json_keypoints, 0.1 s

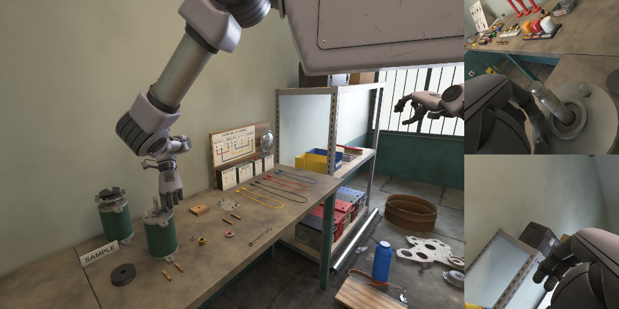R 544 -221 428, 71 28 -65, 60 24 76, 36, tips 15 22 124, 23 73 126, 5 73 125, -11 40 66, -27 38 59. L 215 556 154, 1 -1 -100, 85 53 0, 0, tips 15 -36 108, 22 -55 109, 5 -44 68, -11 -40 60, -27 -38 55. Base. Camera -386 118 556, 91 29 -29, 29 -96 -6
{"right": {"points": [458.9, -255.5, 505.9, 526.8, -228.2, 406.8, 560.5, -214.5, 449.5], "thumb": [14.7, 21.5, 124.3], "index": [22.8, 72.7, 125.7], "middle": [5.0, 72.5, 125.2], "ring": [-11.3, 40.2, 66.2], "little": [-27.0, 37.6, 59.3]}, "left": {"points": [214.5, 556.7, 274.5, 223.6, 561.4, 154.5, 206.7, 550.7, 154.5], "thumb": [15.3, -35.7, 108.5], "index": [21.6, -54.9, 109.5], "middle": [5.0, -43.9, 67.9], "ring": [-11.4, -40.2, 60.0], "little": [-27.2, -37.9, 55.2]}, "base": [0.0, 0.0, 0.000]}

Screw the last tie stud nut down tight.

{"right": {"points": [459.0, -255.7, 505.8, 526.8, -227.9, 406.7, 560.5, -214.2, 449.6], "thumb": [14.8, 21.3, 124.3], "index": [22.9, 72.8, 125.7], "ring": [-11.5, 40.2, 65.5], "little": [-27.1, 37.7, 59.1]}, "left": {"points": [215.3, 556.4, 273.5, 222.7, 562.5, 153.4, 207.4, 549.7, 153.5], "thumb": [16.1, -35.9, 108.2], "index": [21.6, -56.1, 109.4], "middle": [5.0, -43.9, 70.3], "ring": [-11.4, -40.2, 62.4], "little": [-27.2, -37.9, 56.6]}}
